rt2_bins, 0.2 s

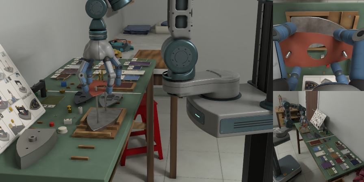R 489 -15 139, 1 0 -100, 90 43 1, 106, tips 0 -70 158, 53 0 157, 0 55 157, -74 0 158. Base. Camera 581 1165 493, -17 -94 -31, -98 19 -2

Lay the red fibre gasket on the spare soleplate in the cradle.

0 128 128 116 128 128 128 110 128 128 128 128 128 128 128 127 128 128 128 128 128 128 128
